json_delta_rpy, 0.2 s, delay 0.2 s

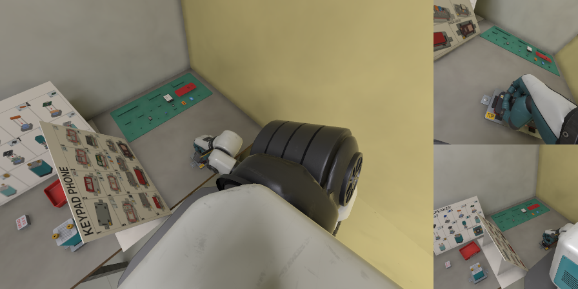R 294 -256 26, 5 22 -97, 97 -25 -1, 0, tips 18 39 106, 20 50 108, 7 43 69, -10 40 61, -22 40 55. Base. Head -50 60. Camera 32 -55 684, 32 -38 -87, -76 -64 0

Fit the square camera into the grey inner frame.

{"arm": {"position": {"x": -0.5, "y": 0.2, "z": 0.4}}}
